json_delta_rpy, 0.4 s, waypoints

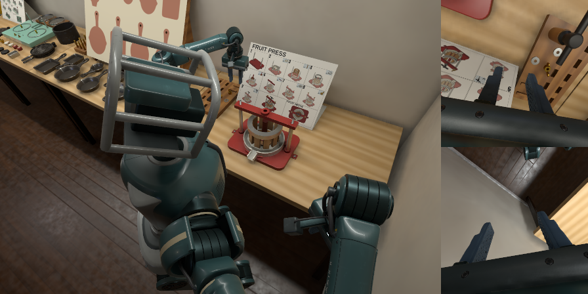R 288 -299 357, 1 1 -100, 0 100 1, 69. L 374 535 183, -1 0 -100, -73 68 1, 37. Base. Camera 78 -414 896, 12 63 -77, 96 -28 -8

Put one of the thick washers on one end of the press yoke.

{"right": {"position": {"x": 0.1, "y": 0.0, "z": 0.0}}, "left": {"position": {"x": -36.5, "y": 55.9, "z": -128.0}, "rotation": {"roll": 0.1, "pitch": 0.0, "yaw": -10.9}}, "base": {"forward": 0.0, "left": 0.2, "turn_left": 0.0}}
